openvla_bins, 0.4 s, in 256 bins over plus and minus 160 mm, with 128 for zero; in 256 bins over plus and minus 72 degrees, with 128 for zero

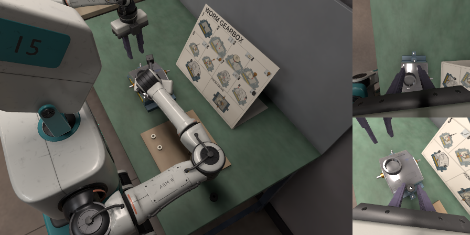R -67 -105 1089, 7 1 100, 99 8 -7, 40. L -165 -264 1113, 2 54 84, 80 -52 31, 43. Base. Camera 936, -2 -54 -84

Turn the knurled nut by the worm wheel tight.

127 126 118 128 128 128 80 128 128 128 128 128 128 85 128 128 128
